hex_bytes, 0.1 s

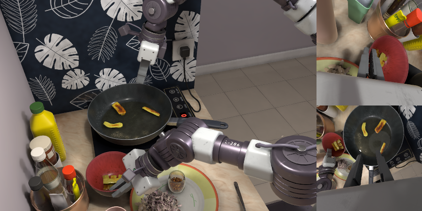R -60 511 715, -27 96 0, 8 2 100, 34. L -135 702 446, -72 68 -13, -41 -27 87, 6. Camera 761, -1 65 76, 100 1 0

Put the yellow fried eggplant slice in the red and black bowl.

8867DD91180A7F4815AC687682B7717D67D6840FF6
